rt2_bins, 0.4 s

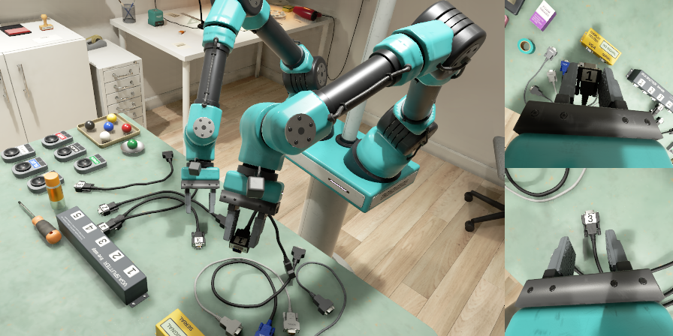R 638 45 73, 36 55 -75, 85 -52 3, 47. L 743 320 271, 47 31 -82, 55 -84 0, 33. Camera 1075 669 765, -56 -58 -59, -76 64 10

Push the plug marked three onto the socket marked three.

0 124 131 128 128 130 133 128 128 128 128 128 128 128 254
